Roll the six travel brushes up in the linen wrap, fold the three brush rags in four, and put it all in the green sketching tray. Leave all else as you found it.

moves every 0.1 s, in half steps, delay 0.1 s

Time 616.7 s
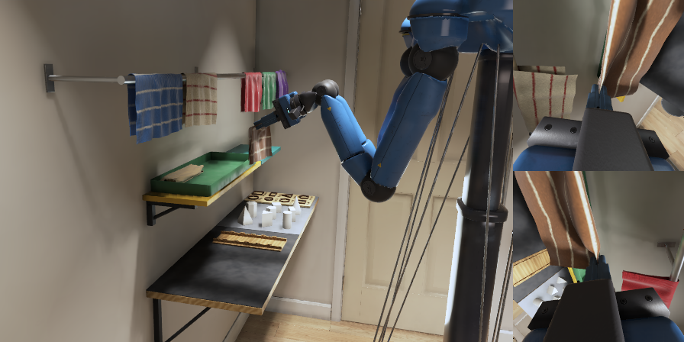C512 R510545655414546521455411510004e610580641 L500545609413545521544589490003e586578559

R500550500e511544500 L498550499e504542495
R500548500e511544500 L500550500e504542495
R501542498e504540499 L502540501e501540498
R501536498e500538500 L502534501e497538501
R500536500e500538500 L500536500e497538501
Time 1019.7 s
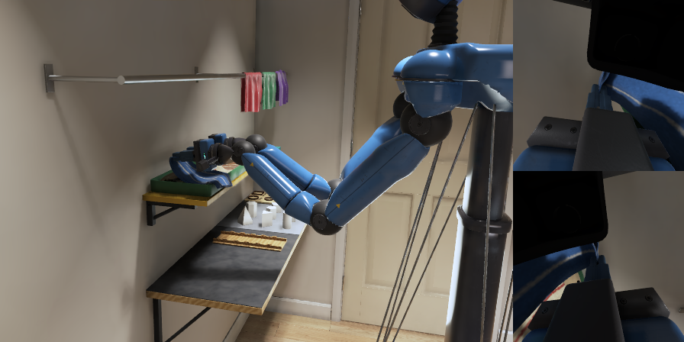C512 R442569631403513520488401503003e569600619 L435569605407512534512599496003e549598546

hold
R495498502499500502500 L496498501
R488500504 L489500502501500503500
R483500505501500503500 L482500504
R483500505501500504500 L482500504
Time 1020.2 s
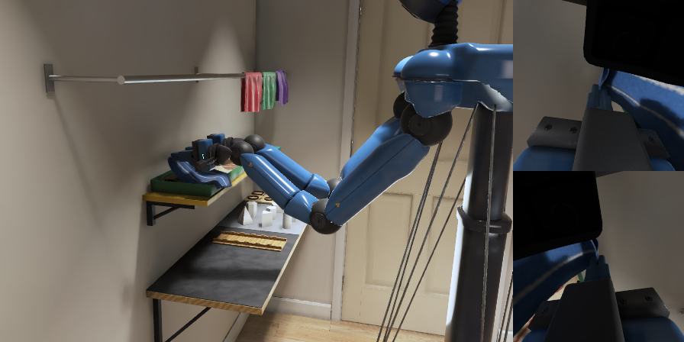C512 R441569632403512520489401503003e568600619 L434569606407511534511599497003e549597546

R485500505 L483498505502500501500
R490498505 L488500504
R495498502
L500498500499500502500
L501498498
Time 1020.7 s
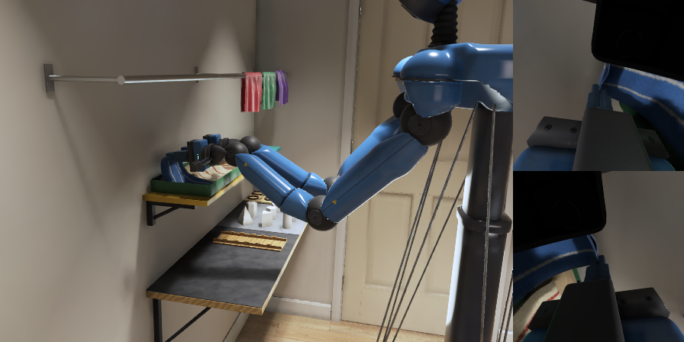C512 R437569633403510520490401503003e566598620 L430569607406511534510599498003e546595547

hold
hold
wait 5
R508500496498500493500 L507502498498500493500
R517504495495500485500 L516504497495500483500
R522506493495502479500 L521504495495498479500
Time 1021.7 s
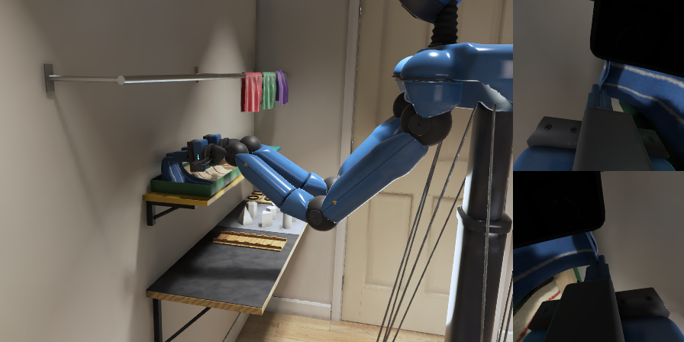C512 R438569633403513520488401504003e566598619 L431569606407513534512599497003e546595547

R526506492494500475500 L526506492494498476500
R526506492492500474500 L528508493492500474500
R526508492492500474500 L525510494492502474500
R524510492494500475500 L524512494492500474500
R524512494494500475500 L524512492492500474500
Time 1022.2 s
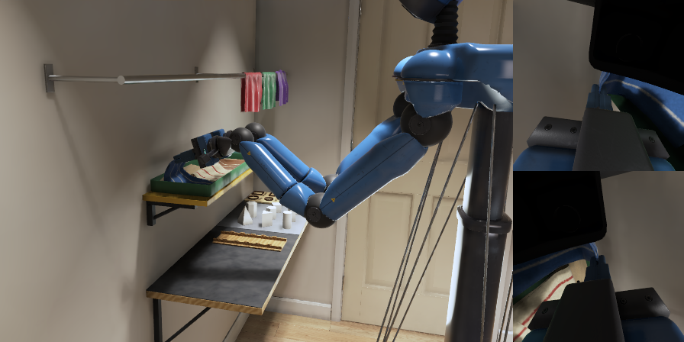C512 R445571631408535519466406510003e564596619 L437571605412535532534594491003e545593549

R525514494492500476500 L525512494494500475500
R525516494492500476500 L526516492494500476500
R524516494494500476500 L525516494493500478500
R524516494495500477500 L524516494493500478500
R524518494495500479500 L524518494495500479500
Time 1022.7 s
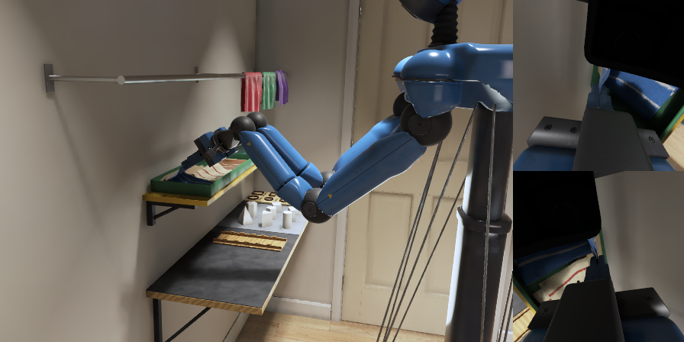C512 R452576629419556515446418515003e561593619 L444576603423556529554583485003e543591550

R522520493494500481500 L522520493495500479500
R522522493494500481500 L522520493495500479500
R522520493494500481500 L521520495496500482500
R518516496495500485500 L518518496496500486500
R513512498498500489500 L514512496495500490500
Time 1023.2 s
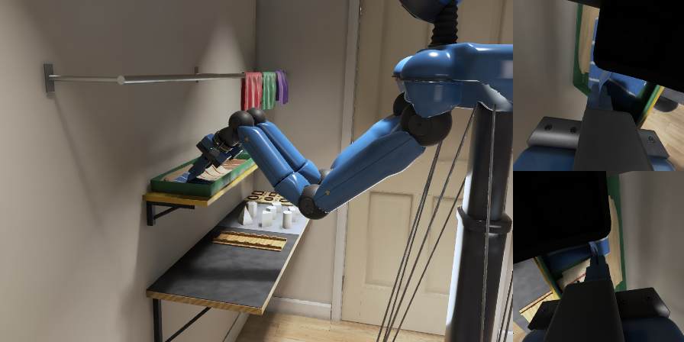C512 R458581627431571512431430519003e559591619 L450581601435572526569570481003e541588551

R507508498 L507506498498500493500
R503502499499500497500
hold
hold
hold
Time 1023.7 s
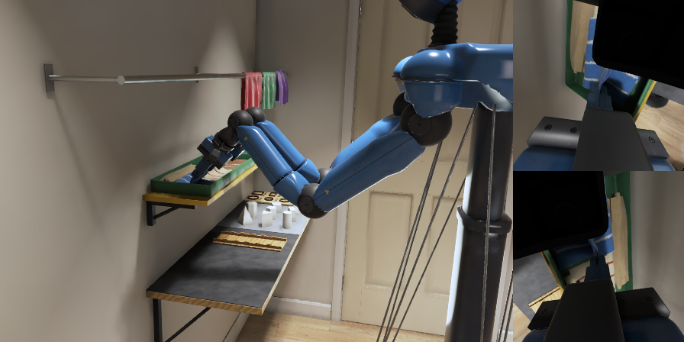C512 R460583627435575511427434521003e559591619 L452583601439575525573566480003e541588551

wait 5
R504506495499504496500 L502506494498502495500
R510514491497506490500 L505514491495506490500
R512516490496506486500 L505516491494508487500
R512516490496506486500 L505516491496508488500
R512514491496506488500 L507514492496506488500
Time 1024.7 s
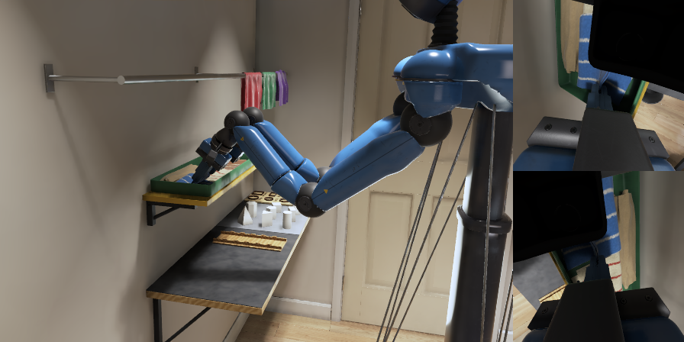C512 R461586625441580512424441525003e558590618 L453586599446580524576559475003e539587551

R511514493495504490500 L506512494495504490500
R510510495497504490500 L508510496497504490500
R510510495496504492500 L510510497499504491500
R508508496498502495500 L508508496498502493500
R507506498499502496500 L505506498498502495500
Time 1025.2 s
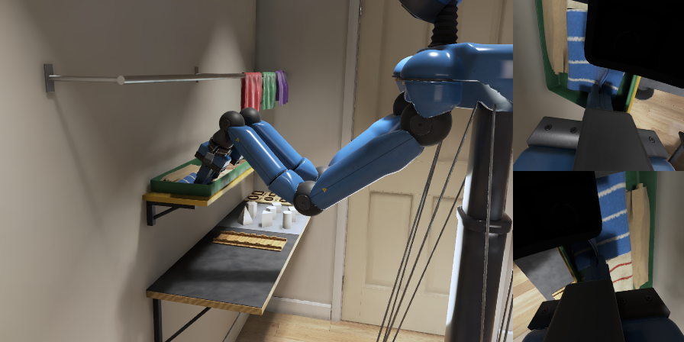C512 R464590623449585511420448530003e557589617 L455590598454586524580551470003e538586550

R505502498
hold
hold
hold
R497498501498500499510 L498500499500500500510
R497496503 L498498499
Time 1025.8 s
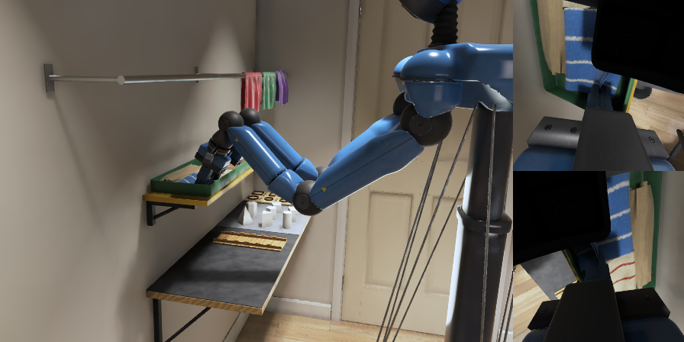C512 R465590623451586511419450531003e557589617 L455590598456586524581550469003e537585550

R497496503 L496496501500498500500
R497496501500498500517 L496496501500498500515
R497494501 L497494501
R497494501 L497492501
R500492500 L500490500
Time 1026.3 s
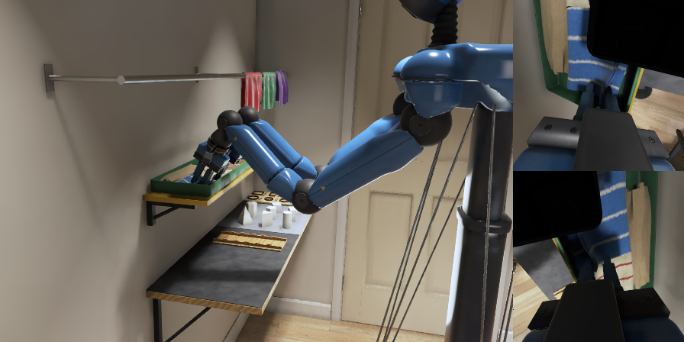C512 R464589624451586510419450530020e556588618 L454589598456586524581550470020e537584550

R504488499 L504488499501500503500
R507484498501500503500 L507486498
R508482496 L507484498501500503500
R510480497501500503500 L507478498502500505500
R510480497502500505503 L510480497
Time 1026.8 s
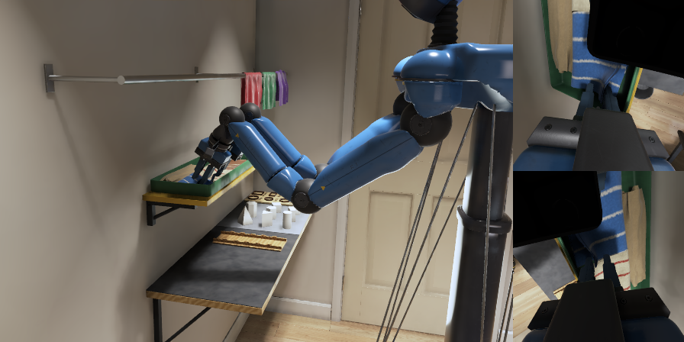C512 R465585623450586511420449530020e555587617 L455585597454585525580552470020e537584550

R510482497502500505500 L511482498501500504500
R510482497502500507500 L511482498502498507503
R511482498503498510500 L514482496503498510500
R511482498503496510500 L517482495505498510500
R514480496505496510500 L517482495505496510500
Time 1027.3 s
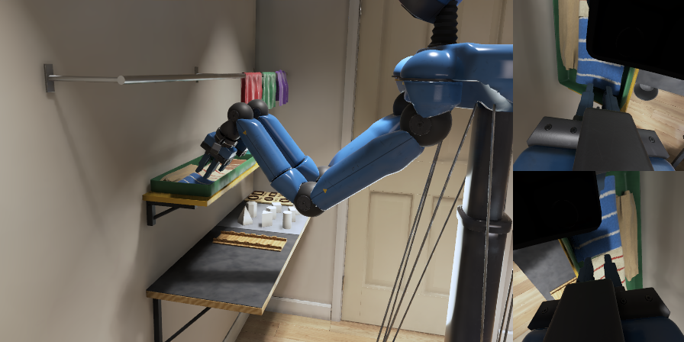C512 R468580623443582512423442528023e557589617 L459581596448581526577558472020e539586550

R514480496505496510508 L517480495504496512510
R516480497504496512500 L518480496502496511500
R518478498504496512506 L521478495502496511507
R521478501504496512500 L523476495504496512500
R522476504504496512507 L525474496504496512506
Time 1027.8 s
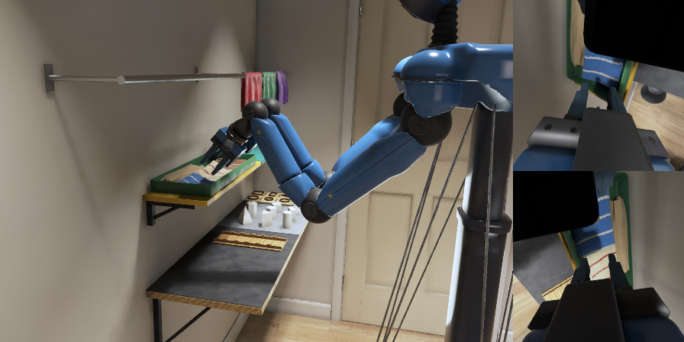C512 R472575622434574513429433522037e560593616 L464575595438574527571567477037e543591550

R524474504504498514500 L525476494504496512500
R526476505502498511506 L527478495504496512507
R528478506503496510500 L528478493502498511500
R530482506503498510509 L528480493502498511508
R532484505503498510500 L529482491503498510500
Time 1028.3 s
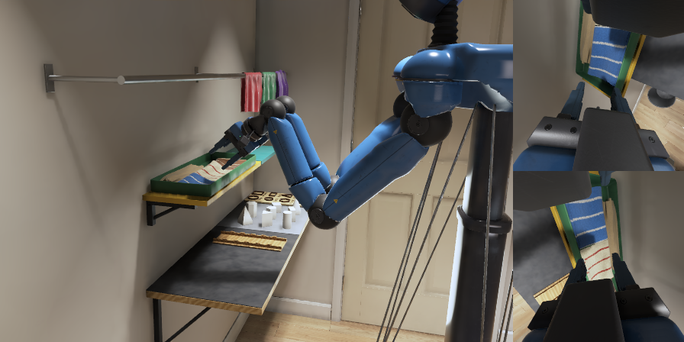C512 R479568623426566513436425518056e565597616 L471568593429565527563576482057e549595550

R534484506503498510509 L531486490502500507509
R538484507501500509500 L533486486502500507500
R540486508502500507508 L535486485502500507509
R540488508502500505500 L533488486502500507500
R536490506502502505509 L530490487502500507508
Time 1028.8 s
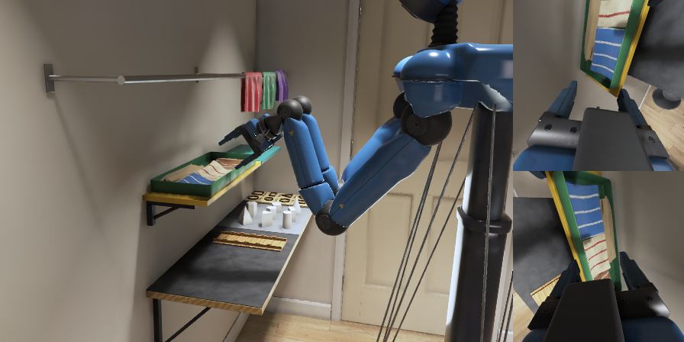C512 R490564625421559514443419516076e570601617 L480564590424559528557581484077e554599549

R530492506502502505500 L525492490502500505500
R521492506501500504500 L518492492501500504500
R511496504 L508496494
hold
hold
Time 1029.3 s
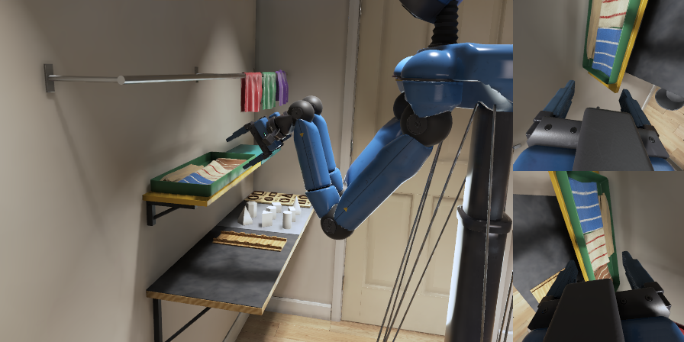C512 R496562627419556515446417515085e573603618 L485562588422555529553583485085e557602548

L500500500
R501500498
hold
R501500496
hold
hold
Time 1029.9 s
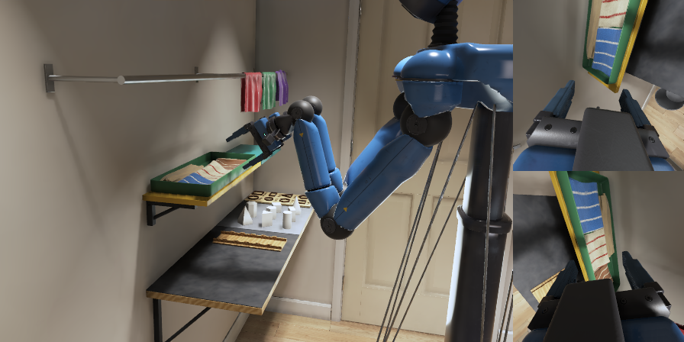C512 R496562626419556515446417515085e573603618 L485563588422556529554583485085e557602548

hold
hold
hold
hold
hold
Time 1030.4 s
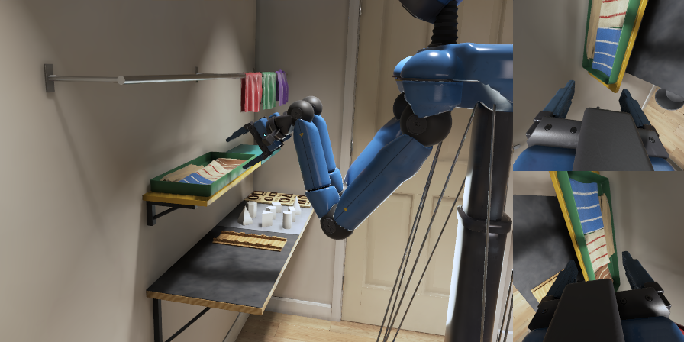C512 R496563626419556515446417515085e573604618 L485563588422556529554583485085e557602548

hold
hold
hold
hold
hold
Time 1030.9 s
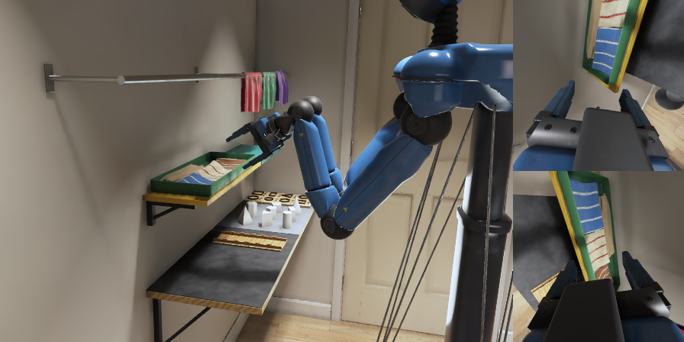C512 R496563626419556515446417515085e573604618 L485563588422556529554583485085e557602548

done
